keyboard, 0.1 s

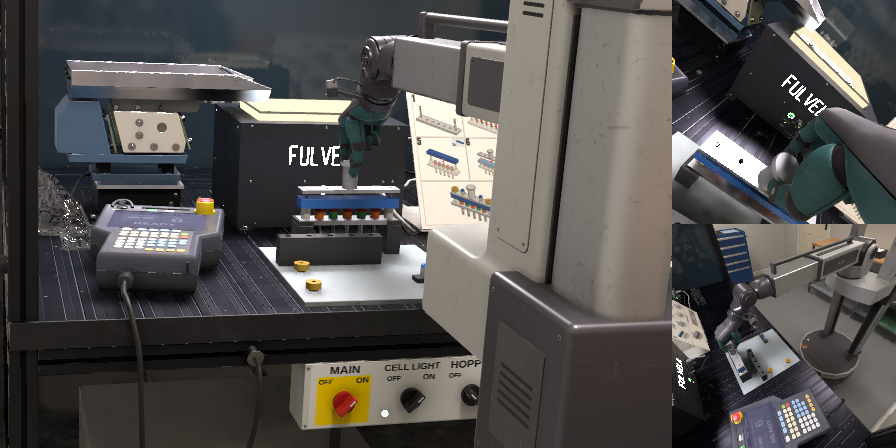R 47 351 1869, 0 100 2, -28 -2 96, 3, tips 15 35 121, 15 74 123, 7 32 70, -8 29 64, -17 31 56. Base. Camera 509, 1 23 97, 100 -6 0

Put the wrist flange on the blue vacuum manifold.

> f2 x3
